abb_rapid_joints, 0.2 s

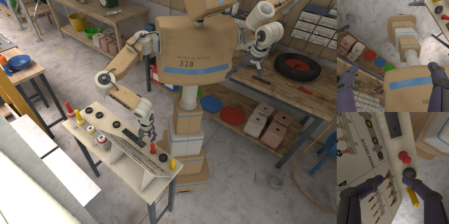R joints 72 44 -98 104 -73 -17 33, 328 -298 1012, -1 0 -100, -42 91 0, 33, tips 0 -25 146, 0 25 147. L joints 152 7 -125 93 -72 75 -108, 291 155 1422, -27 1 -96, 0 -100 -1, 126, tips 0 75 146, 0 -74 147. Torso joints 743. Base. Camera 976 -275 1962, -67 9 -73, 11 99 2
T_ROB_R: MoveAbsJ [72.0,44.1,-98.3,103.9,-72.8,-17.4,33.2], vmax, fine, tool0;
T_ROB_R: g_MoveTo 33.5;
T_ROB_R: Set_thumb [0.0,-25.3,145.9];
T_ROB_R: Set_index [0.0,24.8,146.6];
T_ROB_L: MoveAbsJ [152.0,7.0,-125.5,93.2,-72.4,74.9,-108.2], vmax, fine, tool0;
T_ROB_L: g_MoveTo 126.1;
T_ROB_L: Set_thumb [0.0,74.6,146.0];
T_ROB_L: Set_index [0.0,-74.0,146.6];
Set_torso [742.9];
Set_base [0.0,0.0,0.0];

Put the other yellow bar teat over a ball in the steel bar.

T_ROB_R: MoveAbsJ [73.7,33.3,-101.5,94.3,-70.4,-15.1,34.8], vmax, fine, tool0;
T_ROB_R: Set_thumb [0.0,-24.6,146.1];
T_ROB_R: Set_index [0.0,25.1,146.4];
T_ROB_L: MoveAbsJ [151.9,7.1,-125.2,93.2,-72.4,74.8,-108.0], vmax, fine, tool0;
Set_base [0.1,0.0,0.0];
